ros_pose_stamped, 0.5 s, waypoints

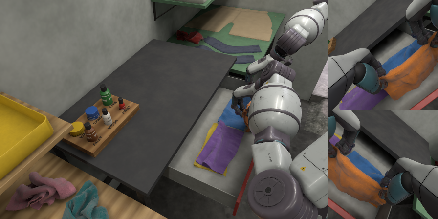R 467 -105 826, -14 -2 -99, 98 14 -14, 0, tips 22 48 151, 30 67 154, 6 67 153. L 467 82 826, -14 2 -99, -98 14 14, 0, tips 22 -50 152, 30 -68 154, 6 -66 153. Base. Camera 352 871 1560, 41 -61 -68, -86 -50 -7
right_pose: {position: {x: 0.4672, y: -0.1052, z: 0.8262}, orientation: {x: -0.654, y: -0.753, z: 0.052, w: 0.049}}
right_gripper: {position: 0.0000}
right_thumb: {thumb_x: 0.0221, thumb_y: 0.0484, thumb_z: 0.1513}
right_index: {index_x: 0.0305, index_y: 0.0669, index_z: 0.1542}
right_middle: {middle_x: 0.0058, middle_y: 0.0668, middle_z: 0.1527}
left_pose: {position: {x: 0.4670, y: 0.0821, z: 0.8259}, orientation: {x: 0.653, y: -0.754, z: -0.054, w: 0.043}}
left_gripper: {position: 0.0000}
left_thumb: {thumb_x: 0.0220, thumb_y: -0.0503, thumb_z: 0.1519}
left_index: {index_x: 0.0304, index_y: -0.0675, index_z: 0.1543}
left_middle: {middle_x: 0.0060, middle_y: -0.0659, middle_z: 0.1534}
base: {forward: 0.0000, left: 0.0000, turn_left: 0.000}

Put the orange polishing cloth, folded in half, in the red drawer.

right_pose: {position: {x: 0.5008, y: -0.1050, z: 0.7945}, orientation: {x: -0.654, y: -0.756, z: 0.022, w: 0.023}}
right_thumb: {thumb_x: 0.0238, thumb_y: 0.0652, thumb_z: 0.1451}
right_index: {index_x: 0.0293, index_y: 0.0519, index_z: 0.1479}
right_middle: {middle_x: 0.0063, middle_y: 0.0630, middle_z: 0.1505}
left_pose: {position: {x: 0.5012, y: 0.0821, z: 0.7944}, orientation: {x: 0.654, y: -0.756, z: -0.024, w: 0.017}}
left_thumb: {thumb_x: 0.0236, thumb_y: -0.0683, thumb_z: 0.1445}
left_index: {index_x: 0.0295, index_y: -0.0531, index_z: 0.1482}
left_middle: {middle_x: 0.0064, middle_y: -0.0599, middle_z: 0.1504}
